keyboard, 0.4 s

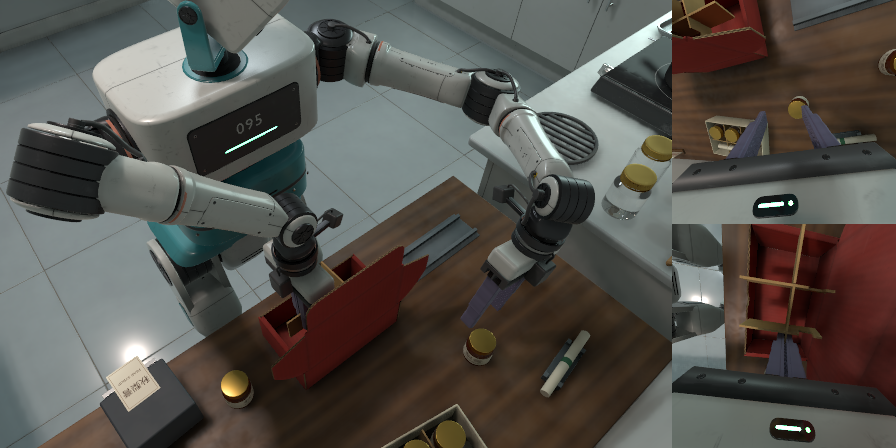R -54 818 439, 5 100 -6, 63 -8 -77, 2. L 250 777 434, -23 97 -12, 77 26 58, 65. Base. Camera 928, 0 78 62, 100 0 0

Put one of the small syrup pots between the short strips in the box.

R> x2 L> d15 f39 s9 i7 q2 l11
